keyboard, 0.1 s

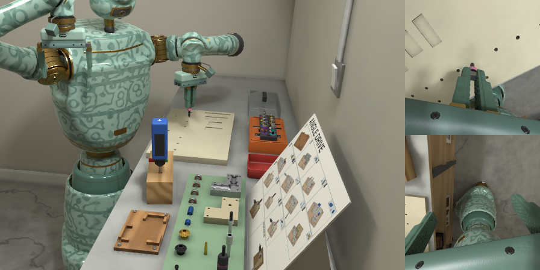R -365 319 1122, 0 100 0, -97 0 -23, 110. L -26 496 1401, -1 100 0, -78 -1 -62, 8. Base. Camera 631, 2 40 92, 100 -4 0

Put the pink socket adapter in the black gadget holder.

L> d24 r2 s4 x8
